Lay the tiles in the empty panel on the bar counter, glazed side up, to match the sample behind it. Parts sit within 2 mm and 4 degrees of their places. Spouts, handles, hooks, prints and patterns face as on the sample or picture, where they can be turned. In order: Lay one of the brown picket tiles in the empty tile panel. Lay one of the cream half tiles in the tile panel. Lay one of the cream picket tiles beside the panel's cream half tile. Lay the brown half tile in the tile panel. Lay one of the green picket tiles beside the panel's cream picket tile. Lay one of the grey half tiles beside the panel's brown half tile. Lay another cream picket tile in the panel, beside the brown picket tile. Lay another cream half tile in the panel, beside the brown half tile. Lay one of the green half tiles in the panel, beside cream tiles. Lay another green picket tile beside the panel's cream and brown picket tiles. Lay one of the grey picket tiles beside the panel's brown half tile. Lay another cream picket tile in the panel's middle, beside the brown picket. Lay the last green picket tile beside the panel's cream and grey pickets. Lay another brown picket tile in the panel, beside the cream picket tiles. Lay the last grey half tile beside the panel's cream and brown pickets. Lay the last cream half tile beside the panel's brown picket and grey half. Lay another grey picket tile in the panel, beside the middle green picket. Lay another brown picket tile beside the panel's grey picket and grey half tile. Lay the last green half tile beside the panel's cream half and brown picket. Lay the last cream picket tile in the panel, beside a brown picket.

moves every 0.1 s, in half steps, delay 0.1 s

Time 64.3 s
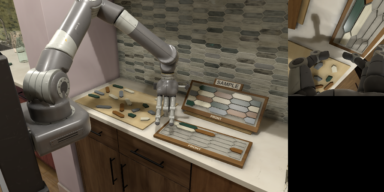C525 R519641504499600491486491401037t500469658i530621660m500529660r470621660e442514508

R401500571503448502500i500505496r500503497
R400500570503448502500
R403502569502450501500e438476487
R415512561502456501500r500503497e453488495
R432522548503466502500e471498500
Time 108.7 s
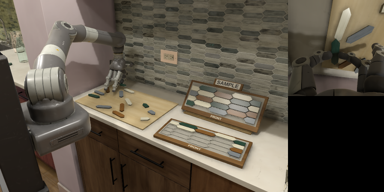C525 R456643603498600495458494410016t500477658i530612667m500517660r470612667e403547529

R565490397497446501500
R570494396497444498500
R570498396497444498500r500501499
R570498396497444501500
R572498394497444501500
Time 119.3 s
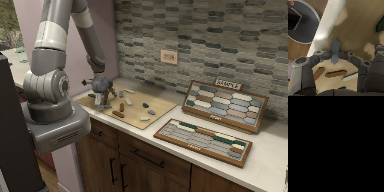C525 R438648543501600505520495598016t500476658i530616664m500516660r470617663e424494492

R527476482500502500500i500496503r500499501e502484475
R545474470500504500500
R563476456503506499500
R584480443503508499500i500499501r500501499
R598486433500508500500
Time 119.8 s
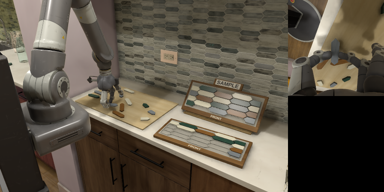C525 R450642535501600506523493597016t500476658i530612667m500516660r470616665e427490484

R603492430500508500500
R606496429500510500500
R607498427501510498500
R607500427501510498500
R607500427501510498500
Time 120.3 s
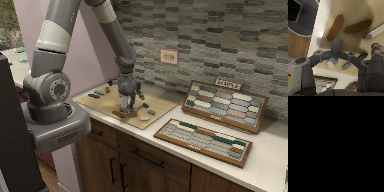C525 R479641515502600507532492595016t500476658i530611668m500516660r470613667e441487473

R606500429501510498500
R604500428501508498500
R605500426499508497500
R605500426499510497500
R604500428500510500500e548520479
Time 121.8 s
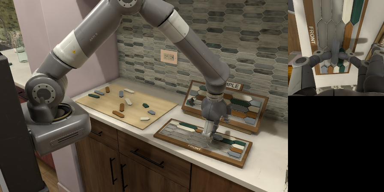C525 R566641456506599510555489583016t500476658i530611668m500516660r470613667e485508448

R532514478501502498500
R517512490
R504506498
R499502502
hold
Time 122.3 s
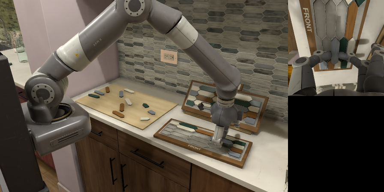C525 R572644451506599510556488582016t500476658i530611668m500516660r470613667e491513445

hold
hold
R498500499
hold
R500502500
R503508499
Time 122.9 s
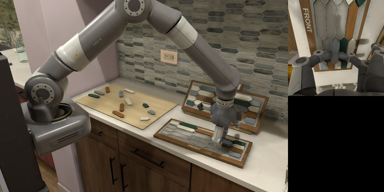C525 R572644451507599510556488582016t500476658i530611668m500516660r470613667e491513445

R503514499
R501514498500498500500
R500510500
R500506500
R500504500
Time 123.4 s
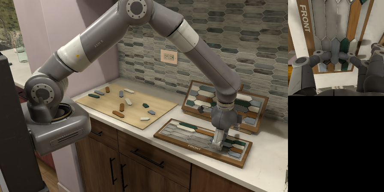C525 R573647451507599510555488583016t500476658i530611668m500516660r470613667e492515445

hold
hold
Rt500501499m500498499r500503498
Rm500499500r500501499
Rt500499500m500501500r500499500
Rt500498500m500502500r500499501
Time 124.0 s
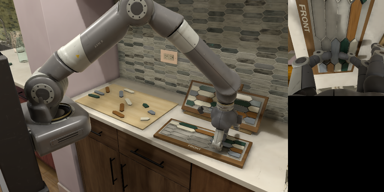C525 R573648451507599510555488583016t500476658i530611668m500516660r470614666e492515445

Rt500496500m500504500
Rt500491501i500505496m500511500r500504497
Rt500493500i500509493m500511500r500507494
Rt500496500i500511492r500509493
Ri500508493r500507494
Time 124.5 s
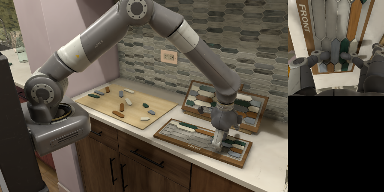C525 R573648451507599510555488583032t500470658i530615665m500525660r470616664e492515445

Ri500505496r500505496
Ri500503497
hold
Ri500501499
R500498500
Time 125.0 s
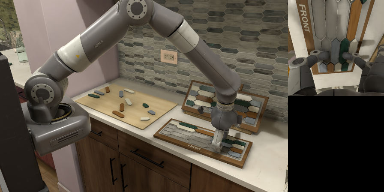C525 R573648451507599510555488583037t500469658i530624658m500529661r470625657e492515445

R499494502
R495488504500498500500
R489480509500494500500
R474476528500480500500
R455476549499466502500
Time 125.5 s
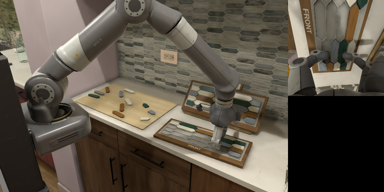C525 R571644453506599510551488585037t500469658i530625657m500529661r470624657e491513445

R435482567497454501500e465464523
R422488580497446501500e464464524
R417494587499440502500e467470521
R415498587499438502500
R415500587499438502500
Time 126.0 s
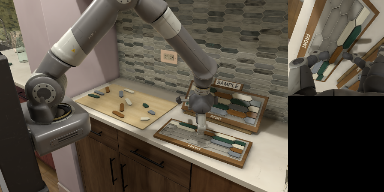C525 R551641473501599511504489599037t500469658i530625657m500529661r470624657e482504450

R415498590499440502500
R414500589497440501500
R414500589497438501500
R414500589499438502500
R415500590500440500500
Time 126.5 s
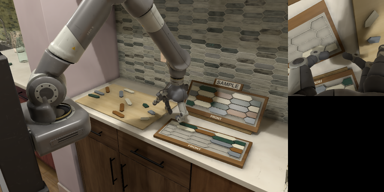C525 R526641498495600507446492584037t500469658i530625657m500529661r470624657e474499457

R414500589500438500500
R414500589500438500500
R414500589500440500500
R414500589498440499500
R414500589498438499500
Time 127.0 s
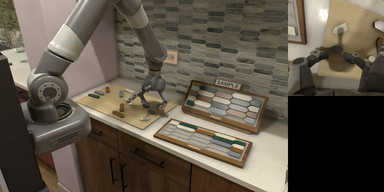C525 R502641523493600503408493539037t500469658i530625657m500529661r470624657e468498466

R414500589500438500500e480510547
R415500587501440498500
R417502587501442498500
R425512575500448500500
R443522560500458500500
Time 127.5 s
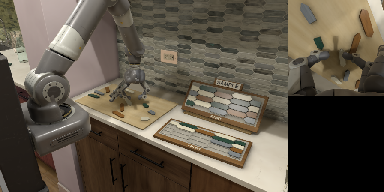C525 R478641548495600498402494481037t500469658i530625657m500529661r470624657e463502480

R460522541503476499500
R477516523503492499500
R491508510
R498506503
hold
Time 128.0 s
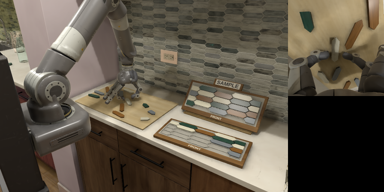C525 R471646556495600498406495466037t500469658i530625657m500529661r470624657e462507488

R499500497
hold
hold
R500510500t500505500m500495500
R501518498
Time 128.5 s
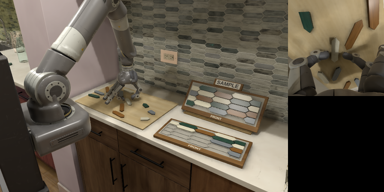C525 R470646555495600498406495466037t500469658i530625657m500529661r470624657e462507488

R501516498t500505500m500494500
R500510500t500503500m500494500
Rt500503500m500494500
R500502500t500503500m500494500
Rt500504500m500494500
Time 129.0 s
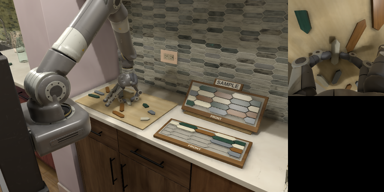C525 R470650555495600498406495466022t500475658i530625657m500520661r470624657e463509490

Rt500504499m500494499
Rt500501499m500499499
Ri500498502m500497498r500499501
Ri500493506r500496503
Rt500502499i500493506m500496498r500495504
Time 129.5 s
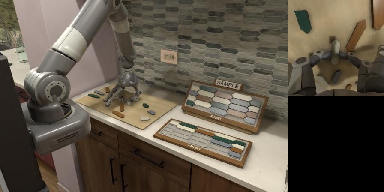C525 R471650555495600498406495466016t500477658i530624658m500516660r470624658e463508490

R500496500i500493505r500495504
R502494501i500494504r500493505
R504488498500504500500i500494504r500493505
R508480491500508500500i500495503r500494505
R520476477499516502500
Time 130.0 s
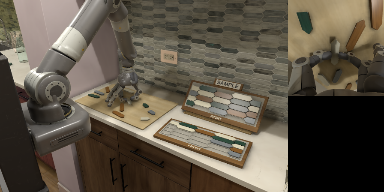C525 R471648555495600498405495468016t500476658i530613666m500516660r470614665e463508489

R533474465499528502500
R553476446499544502500i500500501r500501499
R566478431501556503500r500503497
R575486420501564503500
R581492415499568502500r500499501
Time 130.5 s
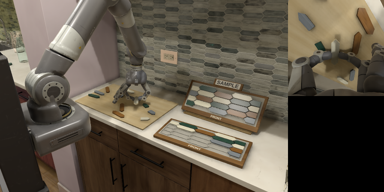C525 R484641541493600501400493507016t500476658i530612667m500516660r470614666e464501479

R581496415499568502500r500496503
R581500415500570500500
R583500413502570501500i500500499r500499500e509490465
R583500413502570501500r500499500
R583500413500568500500
